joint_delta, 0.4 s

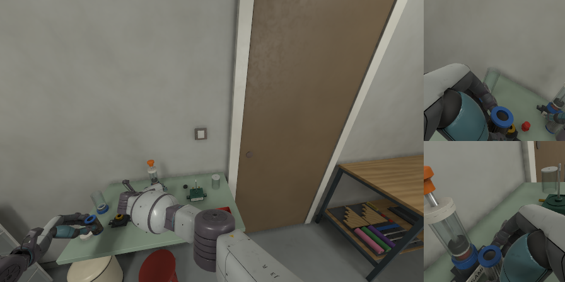R joints 73 -23 -90 42 5 -75 154, 801 393 57, 60 40 -70, 56 -83 0, 53, tips 22 21 153, 30 95 155, 6 95 154. L joints -14 33 33 126 38 -51 70, 514 524 154, 63 -44 -63, -58 -81 -1, 28, tips 21 -32 153, 30 -82 154, 6 -78 155. Torso joints 545. Camera 152 4 707, 91 4 -42, 4 -100 0

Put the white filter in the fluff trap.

R500500500499500500500495t500503500i500496500m500496500 L500500500499501501500485t501485496i500508498m500506498
